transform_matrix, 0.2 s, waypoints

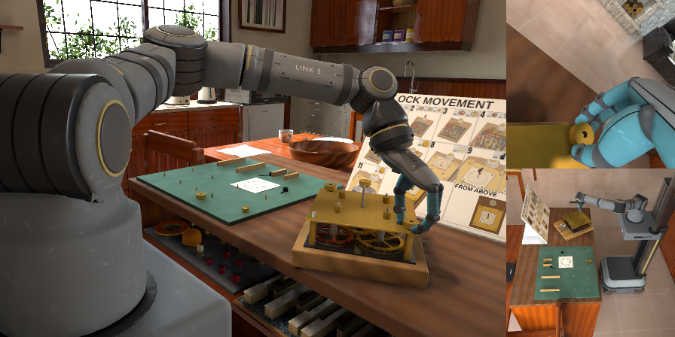R 513 -118 98, 0 5 -100, -23 -97 -5, 16, tips 9 22 104, 21 51 106, 5 51 105. Base. Camera -28 -344 323, 65 71 -26, 74 -67 1
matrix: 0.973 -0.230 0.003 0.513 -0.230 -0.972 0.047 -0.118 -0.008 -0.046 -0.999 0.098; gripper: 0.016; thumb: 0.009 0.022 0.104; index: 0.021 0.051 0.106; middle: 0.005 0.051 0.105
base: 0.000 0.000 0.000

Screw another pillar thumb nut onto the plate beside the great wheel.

gripper: 0.001; thumb: 0.014 0.036 0.100; index: 0.018 0.041 0.102; middle: 0.005 0.044 0.102
